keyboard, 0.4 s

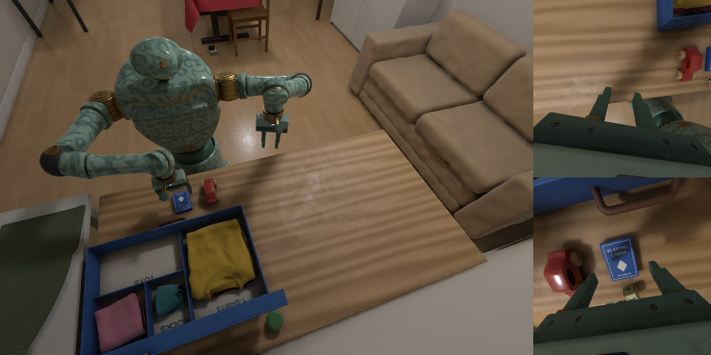R -321 841 459, 0 100 0, -94 0 -34, 90. L 38 697 602, -3 99 -17, -100 -2 4, 38. Base. Camera 1677, 3 84 54, 100 -4 0

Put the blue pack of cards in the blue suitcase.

R> f8 w1
